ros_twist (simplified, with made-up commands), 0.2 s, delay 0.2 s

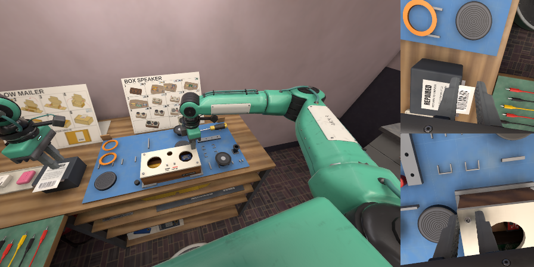R 546 -125 92, 1 0 -100, -100 3 -1, 22. L 538 343 180, -1 0 -100, -100 8 1, 22. Base. Camera 134 -25 572, 68 -23 -70, -31 -95 0

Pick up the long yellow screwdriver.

right_twist: {linear: {x: 0.008, y: -0.007, z: 0.049}, angular: {x: -0.01, y: 0.01, z: 0.13}}
right_gripper: {position: 0.022}
left_twist: {linear: {x: 0.000, y: 0.000, z: 0.000}, angular: {x: 0.00, y: 0.00, z: 0.00}}
left_gripper: {position: 0.022}
cmd_vel: {linear: {x: 0.000, y: 0.000}, angular: {z: 0.00}}
